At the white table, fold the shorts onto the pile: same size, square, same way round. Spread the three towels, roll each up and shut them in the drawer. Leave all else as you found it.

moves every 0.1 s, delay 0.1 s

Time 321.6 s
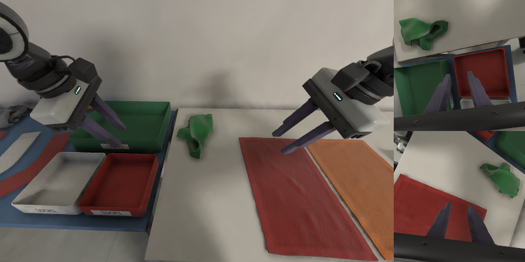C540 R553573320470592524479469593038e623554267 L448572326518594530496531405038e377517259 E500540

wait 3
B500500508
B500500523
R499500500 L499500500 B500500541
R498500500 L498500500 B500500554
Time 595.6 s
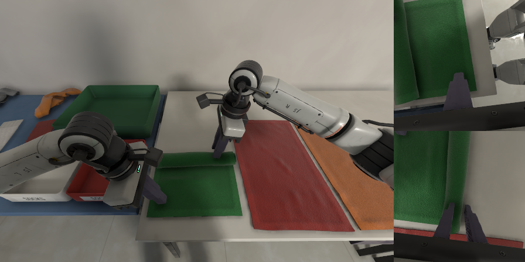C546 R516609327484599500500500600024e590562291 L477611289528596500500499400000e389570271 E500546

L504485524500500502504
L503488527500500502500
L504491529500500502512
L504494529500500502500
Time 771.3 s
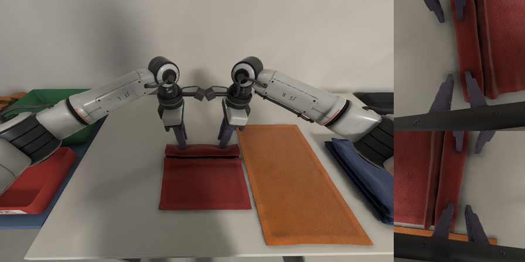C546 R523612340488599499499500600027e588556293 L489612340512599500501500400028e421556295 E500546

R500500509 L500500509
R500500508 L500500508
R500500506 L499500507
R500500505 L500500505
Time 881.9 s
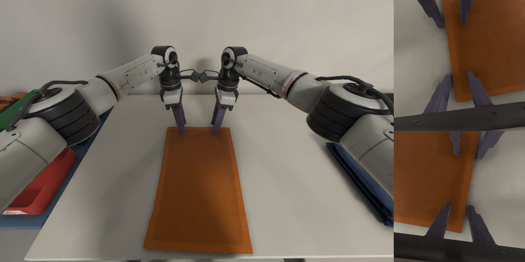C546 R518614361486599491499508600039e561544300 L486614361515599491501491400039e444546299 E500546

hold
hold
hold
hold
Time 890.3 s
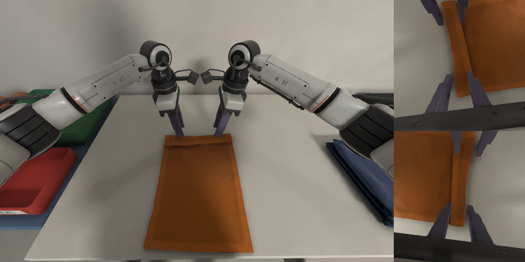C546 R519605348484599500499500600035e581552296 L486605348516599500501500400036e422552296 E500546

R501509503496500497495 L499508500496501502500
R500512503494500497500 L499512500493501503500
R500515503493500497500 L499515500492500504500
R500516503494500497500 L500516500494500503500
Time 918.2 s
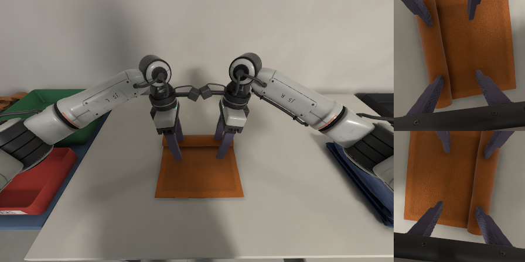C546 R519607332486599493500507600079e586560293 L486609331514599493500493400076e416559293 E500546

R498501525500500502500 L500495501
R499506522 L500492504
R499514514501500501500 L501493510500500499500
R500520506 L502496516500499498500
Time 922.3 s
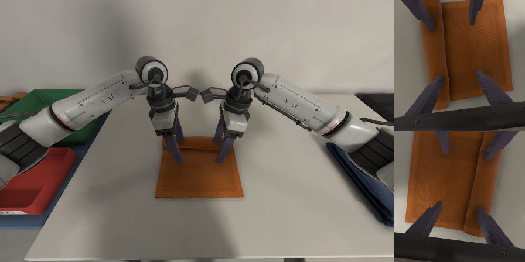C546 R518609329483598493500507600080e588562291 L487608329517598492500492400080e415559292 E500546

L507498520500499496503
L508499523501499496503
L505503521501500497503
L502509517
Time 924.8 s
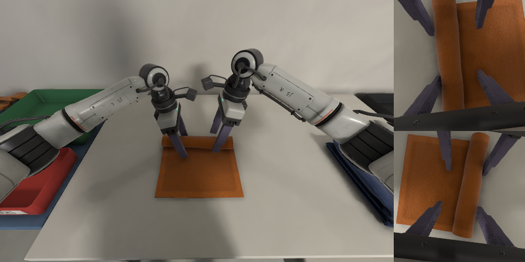C546 R515607339477597492499508600080e583559294 L490615338525597493501493400083e418562292 E500546

R500515509501500501500
R500518502
R500516499
R500512498
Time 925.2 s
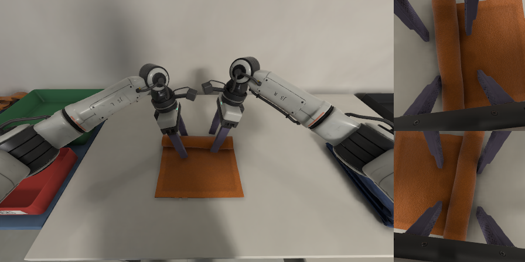C546 R515613341476597492499508600080e582561293 L490615338525597493501493400083e418562292 E500546

R500506499
hold
hold
R500500497
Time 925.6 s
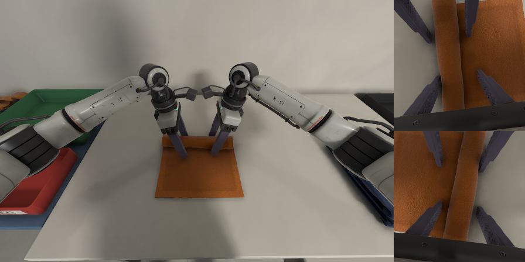C546 R515615341476597493499507600080e583563293 L490615338525597493501493400083e418562292 E500546

R500500494
R501500492 L500499498
R501499490 L500498495
R500497490 L499496493500501500500
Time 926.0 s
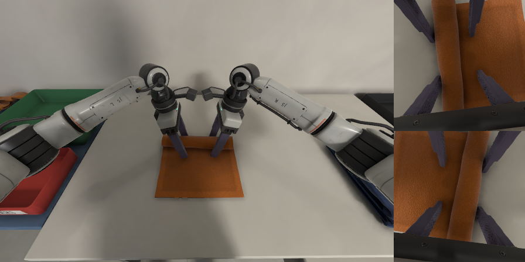C546 R515615338476597493499507600080e584563292 L490615337525597493501493400083e418562292 E500546

R500495491 L499495492
R500493491 L500494492
R500493492 L500493492
R500493492 L500493492
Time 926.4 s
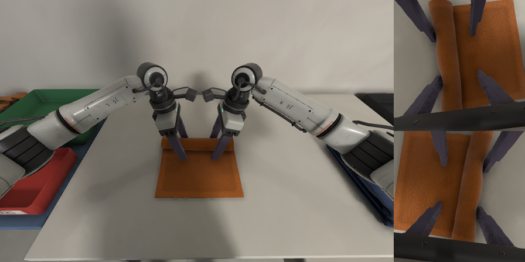C546 R515613334476597493499507600080e587564291 L490612334525597493500493400083e416562292 E500546

R500493492 L500494492
R500493491 L500494492
R500493491 L500494491
R500495491 L500495491
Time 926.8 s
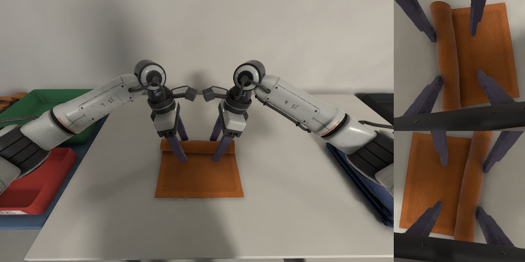C546 R515610330476597493499507600080e588563290 L490610330525597493500493400083e414561291 E500546

R500496490 L500497491
R500497489 L500498490
R500498490 L500498490
R500499492 L500499492
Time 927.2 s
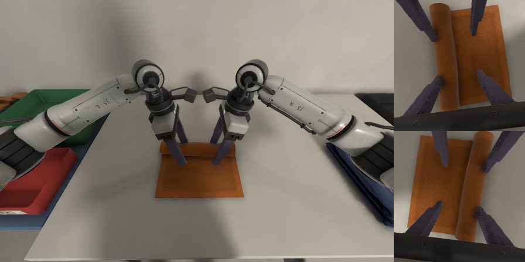C546 R515608326476597493499507600080e590563290 L490608326525597493500493400083e412561291 E500546

R500500494 L500500494
R500500496 L500500497
hold
hold
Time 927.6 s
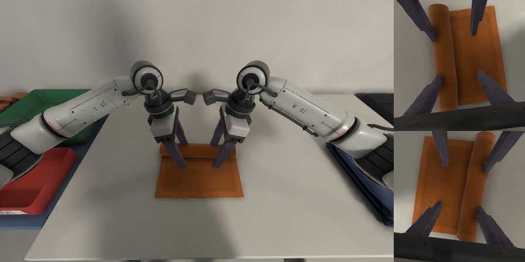C546 R515608324476597493499507600080e592564289 L490608324525597493500493400083e411562290 E500546

hold
R500500499 L501500497500500501500
R500500497 L501500494
R500500495 L500499492
R500499493 L499499490
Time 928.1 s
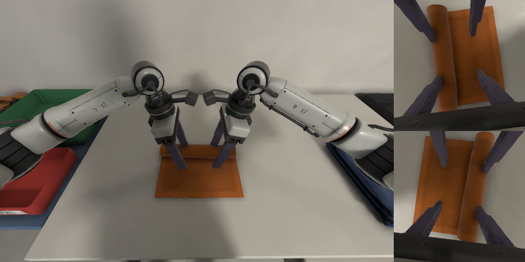C546 R515608323476597493499507600080e592564289 L490608322524597493500493400083e411562290 E500546

R500499492 L500500489
R500500492 L500500489
R500500491 L500500490
R500499490 L500500490
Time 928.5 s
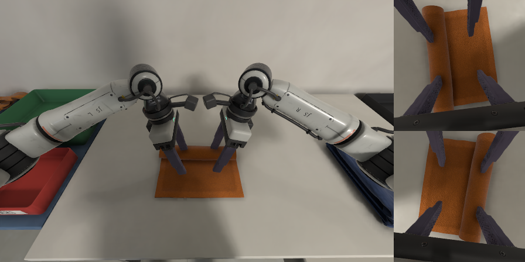C546 R515608320476597493499507600080e593564288 L490608318524597493500493400083e409562289 E500546

R500499490 L500500489
R500500491 L500499489
R500500492 L500499492
R500500494 L500500494
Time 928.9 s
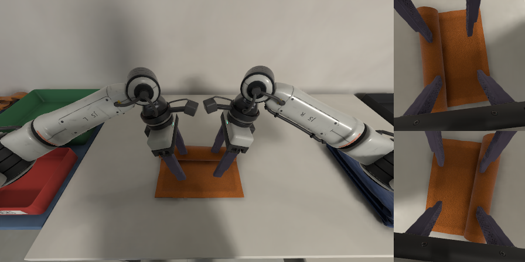C546 R515608315476597493499507600080e595565287 L490607313524597493500493400083e408563288 E500546

R500500497
hold
hold
hold
R500500500500500500504 L500496501
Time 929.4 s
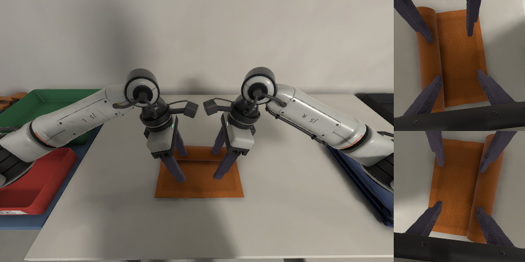C546 R515608314476597493499507600080e595565287 L490608312524597493500493400083e408563288 E500546

L500493504
L499494510
L497497516
L495499521
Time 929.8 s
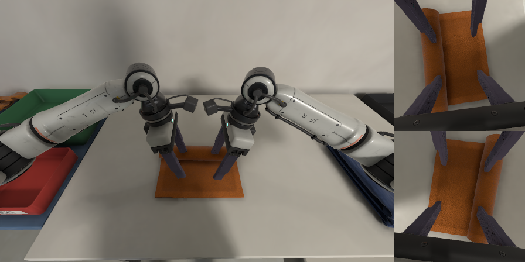C546 R515607314476597493499507600084e595565287 L489605315524597493500493400083e408562289 E500546

L494500523
L495500523
L496501522
L498506519501499500500
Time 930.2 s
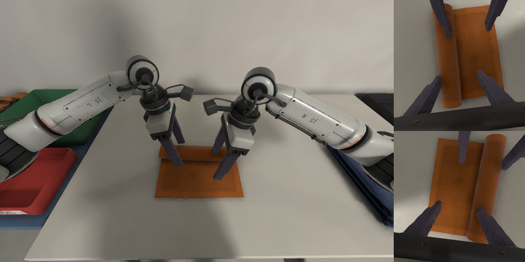C546 R515607314476597493499507600084e595565287 L487605325524597493500492400083e410560290 E500546

L499512514
L500517507
L500519502
L500517499
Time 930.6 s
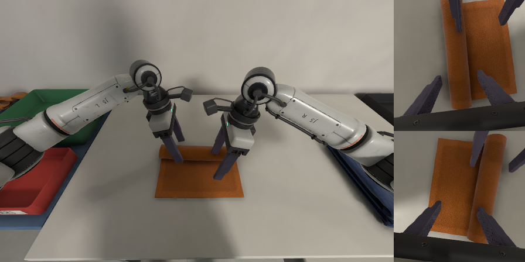C546 R515607314476597493499507600084e595565287 L487612330524597493501493400083e412562290 E500546

L499513498
R500496501 L500507497
R499493504 L500501495
R498494512 L500499494
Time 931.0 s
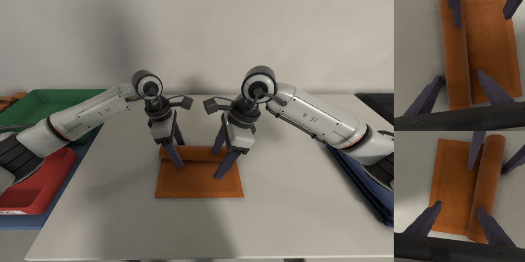C546 R515606315476597493499507600084e595565287 L487615329524597494501493400083e411564289 E500546

R497498519 L500499495
R497500523 L500500497
R497501525
R498505522
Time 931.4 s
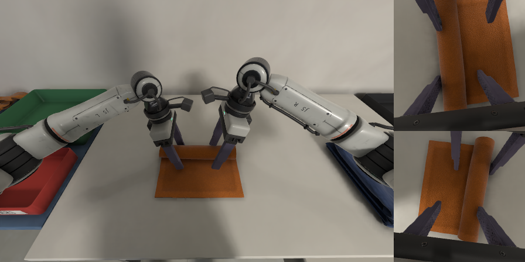C546 R514606323476597492499508600084e591563289 L487615327524597494501494400083e410564289 E500546

R499511516
R500516508
R500519503
R500518500
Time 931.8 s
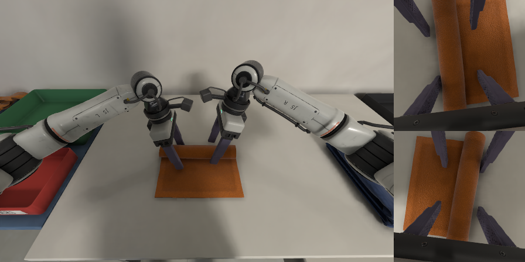C546 R513611329476597492499508600084e588563291 L487615327524597494501493400083e410564289 E500546

R500513498
R500507499
R500502500
hold
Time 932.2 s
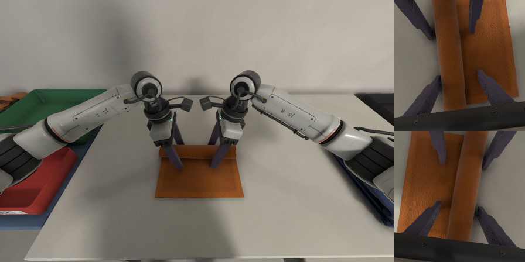C546 R513616328476597493499507600084e589566289 L487615327524597494501493400083e410564289 E500546

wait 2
R500500501 L500500501 B499500500
R500500503 L500500503 B497500500
R500499505 L500500504 B495500500
R500499506 L500500506 B494500500
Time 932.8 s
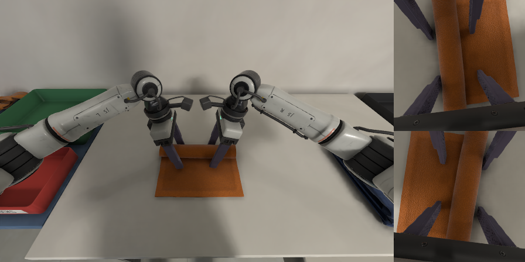C546 R513616329476597493499507600084e588566290 L487615328524597494501493400083e410564289 E500546

R500500508 L500500508 B492500500
R500500510 L500500510 B490500500
R500500511 L501499510 B489500500
R500500512 L500499512 B488500500
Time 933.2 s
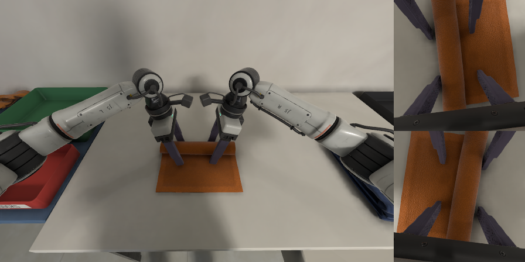C546 R513615333476597493499507600084e587565291 L487615331524597494501493400083e412563290 E500546

R500500513 L500500514 B487500500
R500500514 L500500514 B486500501
R500500515 L500500515 B485500501
R500500516 L500500516 B484500500
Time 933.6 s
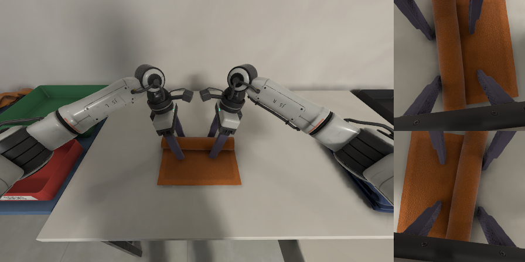C546 R513616339476597493499507600084e584563293 L487615337524597493501493400083e415562292 E500546

R500500516 L500500516 B484500500
R500500516 L500500516 B484500500
R500500516 L500500516 B484500500
R500500516 L500500517 B484500500
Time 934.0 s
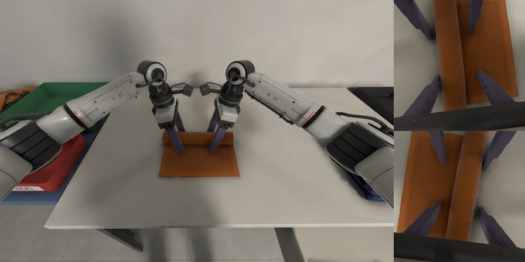C546 R513616346476597492499508600084e579561295 L487615344524597493501493400083e420560294 E500546

R500500516 L500500516 B484500500
R500500516 L500500515 B485500500
R500500515 L500500514 B486500500
R500500514 L500500514 B487500501
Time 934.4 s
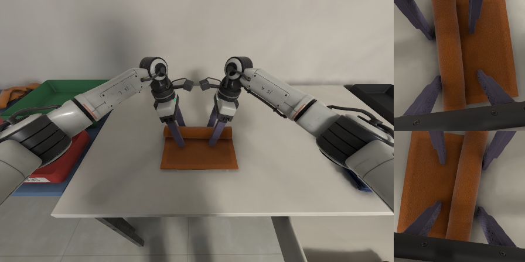C546 R513616353476597492499508600084e572558297 L487615352524597493501493400083e426557296 E500546

R500500512 L500500513 B488500501
R500500510 L500500511 B489500500
R500500510 L500500510 B490500500
R500500509 L500500508 B492500500
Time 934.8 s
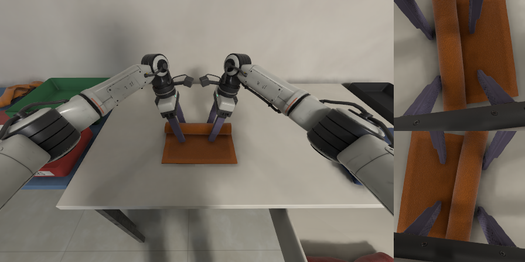C546 R513616358476597493499507600084e568556298 L487615356524597493501493400083e430556298 E500546

R500500506 L500500506 B494500500
R500500504 L500500505 B495500500
R500500503 L500500503
L500500501
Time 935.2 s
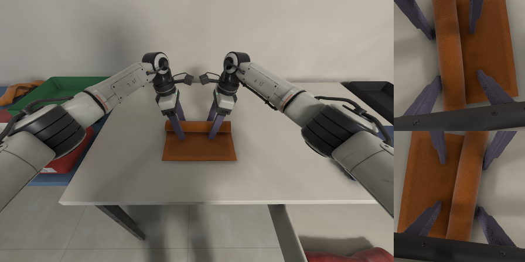C546 R513615360476597493499507600084e564554298 L487615359524597494501493400083e433554298 E500546

hold
hold
hold
R500500497 L500499497
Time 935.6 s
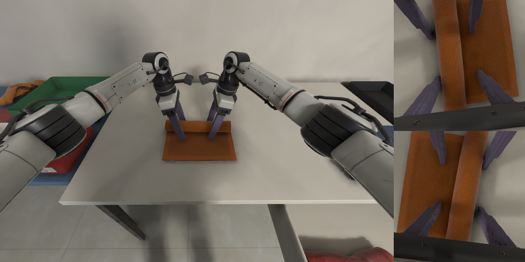C546 R513615360476597493499507600084e564554298 L487615359524597494501493400083e433554298 E500546

R501499494 L500499495
R501498492 L500497493
R500496491 L501496491500501500500
R500495491500500500500 L500495491
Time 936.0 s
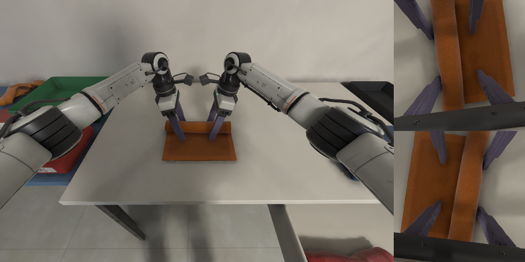C546 R513614357476597493499507600084e568555298 L487614356524597494501494400083e430555297 E500546

R500494491 L500495492
R501493492 L500494492
R500493493 L500493492
R500493492 L500493492
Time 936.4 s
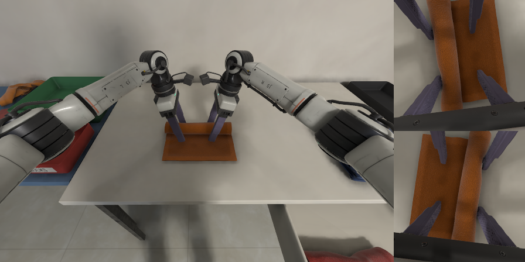C546 R514612354476597493500507600084e572556297 L487612353524597494500494400083e427555297 E500546

R500493491 L500493492
R500493491 L500494492
R500494491 L500495492
R500495491 L500496491
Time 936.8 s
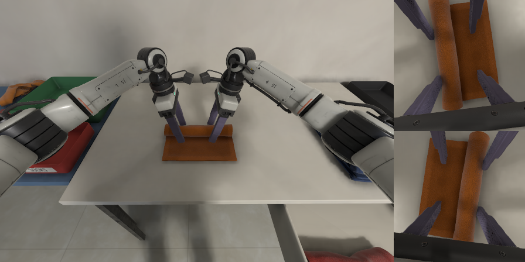C546 R514609350476597494500507600084e576556296 L487609349524597494500494400083e423555296 E500546

R500496491 L500496490
R500498490 L500497490
R500499490 L500498491
R500499491 L500499492
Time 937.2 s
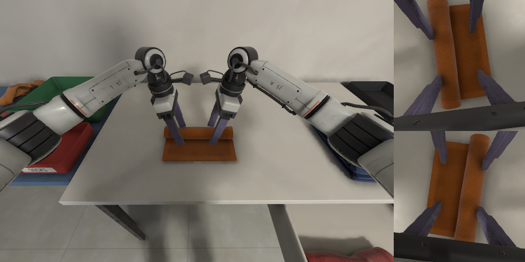C546 R514608346476597493500507600084e578557296 L487607345524597494500494400083e421556295 E500546

R500499494 L500500494
R500500497
hold
hold
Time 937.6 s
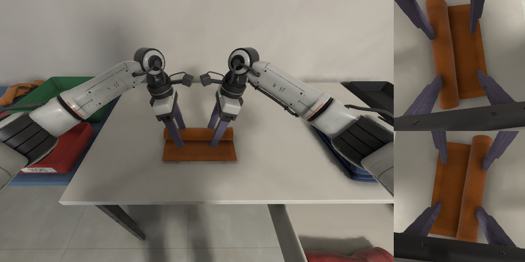C546 R514607344476597493500507600084e580558295 L487607343524597494500494400083e419556294 E500546

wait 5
R500500498 L500500498
R500500495 L501500495499500499500
R500501492500501500500 L500501492
R500501490 L500501490
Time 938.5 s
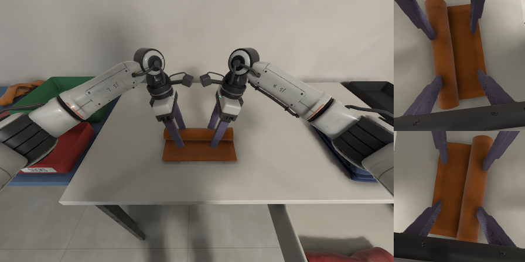C546 R514607343476597493500507600084e582558294 L487607342525597493500493400083e418557294 E500546

R500500490 L500500490
R500500489 L500499490
R500500489 L500499490
R500500489 L500500490
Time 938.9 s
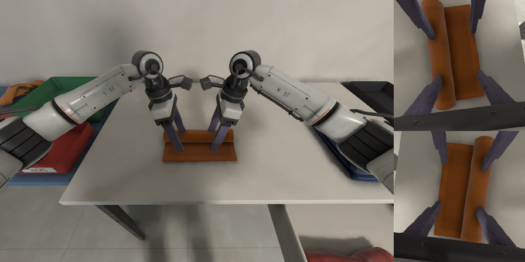C546 R513608338476597494500507600084e584560293 L487607338525597493500493400083e415558293 E500546

R500500490 L500500490
R500500490 L500500490
R500500491 L500500491
R500500494 L500500494
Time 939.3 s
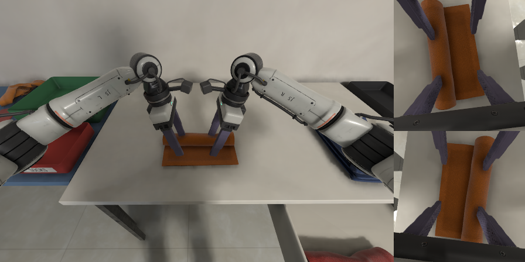C546 R513607334476597494500506600084e586561292 L487607334525597493500493400083e414559292 E500546

R500500497 L500500497
hold
hold
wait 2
R500500499 L500501498
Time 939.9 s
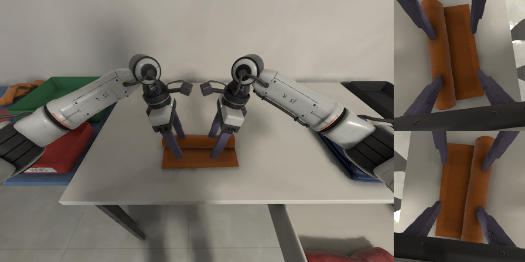C546 R513607332476597494500507600084e587561292 L487607332525597493500493400083e413559291 E500546

R500501497500499500500 L500501496
R500500494 L500500494
R500499493 L500499493
R500499492 L500499493
